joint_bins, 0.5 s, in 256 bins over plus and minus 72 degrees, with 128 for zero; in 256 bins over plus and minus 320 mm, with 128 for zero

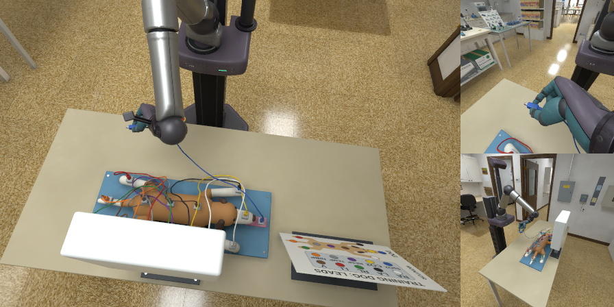R joints 16 41 23 90 134 -96 23, 468 -156 267, 11 -59 -80, -98 -19 0, 1, tips 16 35 124, 16 57 126, 7 45 63, -11 43 56, -22 42 51. Torso joints 756. Base. Camera 920 159 1079, -44 0 -90, -12 99 5

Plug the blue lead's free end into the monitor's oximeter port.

108 134 135 118 114 126 117 0 128 124 130 128 132 130 128 128 128 128 128 128 128 128 128 128 128 128 128
